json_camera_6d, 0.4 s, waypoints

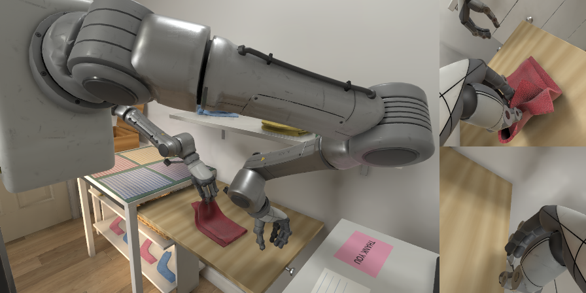R 144 284 747, -2 96 29, 85 -13 50, 30, tips 15 27 134, 25 73 135, 7 74 135, -11 74 131. L -59 203 987, 12 89 43, -68 -24 69, 2, tips 19 -52 133, 24 -71 135, 6 -67 135, -12 -65 132. Base. Camera 1299, 2 -96 -29
{"right": {"position": [0.144, 0.284, 0.747], "rotation": [-0.519, -0.256, 0.815, 0.854, -0.132, 0.503], "gripper": 0.030, "thumb": [0.015, 0.027, 0.134], "index": [0.025, 0.073, 0.135], "middle": [0.007, 0.074, 0.135], "ring": [-0.011, 0.074, 0.131]}, "left": {"position": [-0.059, 0.203, 0.987], "rotation": [-0.723, 0.377, -0.579, -0.679, -0.239, 0.694], "gripper": 0.002, "thumb": [0.019, -0.052, 0.133], "index": [0.024, -0.071, 0.135], "middle": [0.006, -0.067, 0.135], "ring": [-0.012, -0.065, 0.132]}, "base": [0.000, 0.000, 0.000]}

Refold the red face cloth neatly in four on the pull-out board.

{"right": {"position": [0.144, 0.284, 0.747], "rotation": [-0.519, -0.257, 0.815, 0.854, -0.132, 0.502], "gripper": 0.030, "thumb": [0.015, 0.027, 0.134], "index": [0.025, 0.073, 0.135], "middle": [0.006, 0.075, 0.135], "ring": [-0.011, 0.074, 0.131]}, "left": {"position": [-0.033, 0.198, 0.956], "rotation": [-0.717, 0.403, -0.569, -0.687, -0.272, 0.673], "gripper": 0.000, "thumb": [0.023, -0.084, 0.113], "index": [0.022, -0.050, 0.127], "middle": [0.006, -0.056, 0.130], "ring": [-0.012, -0.065, 0.132]}, "base": [0.000, 0.000, 0.000]}
